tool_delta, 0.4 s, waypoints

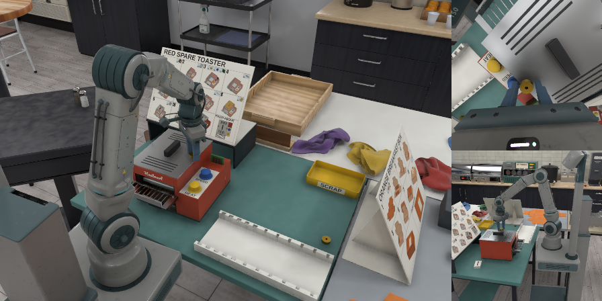R -106 728 1008, 1 100 -1, -47 1 88, 36. Base. Camera 913, 0 58 82, 100 0 0

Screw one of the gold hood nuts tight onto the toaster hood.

R500501500500500576464 B500500500
